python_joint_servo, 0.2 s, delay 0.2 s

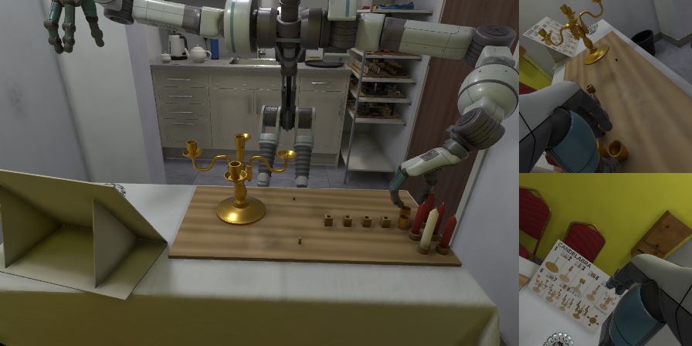R joints 33 97 14 114 89 -72 26, 604 -510 486, 0 0 -100, 100 0 0, 119, tips 21 -14 152, 30 130 154, 6 130 155. L joints 102 78 -99 102 120 -52 -73, 584 412 86, 0 0 -100, -19 98 0, 44, tips 21 -26 153, 34 -90 155, 9 -90 154. Torso joints 455. Base. Camera 1419 96 565, -88 -14 -46, -16 99 1
right.servo_j([0.569, 1.694, 0.238, 1.982, 1.555, -1.264, 0.460])
right.gripper.move(0.119)
right.move_thumb(0.021, -0.014, 0.152)
right.move_index(0.030, 0.130, 0.154)
right.move_middle(0.006, 0.130, 0.155)
left.servo_j([1.785, 1.363, -1.730, 1.776, 2.101, -0.901, -1.282])
left.gripper.move(0.044)
left.move_thumb(0.021, -0.026, 0.153)
left.move_index(0.034, -0.090, 0.155)
left.move_middle(0.009, -0.090, 0.154)
torso.move(0.455)
base.move(0.000, 0.000, 0.000)

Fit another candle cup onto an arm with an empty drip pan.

right.servo_j([0.569, 1.695, 0.238, 1.982, 1.555, -1.264, 0.460])
left.servo_j([1.759, 1.355, -1.733, 1.770, 2.099, -0.876, -1.297])
left.gripper.move(0.034)
left.move_thumb(0.021, -0.031, 0.153)
left.move_index(0.034, -0.085, 0.155)
left.move_middle(0.009, -0.085, 0.154)
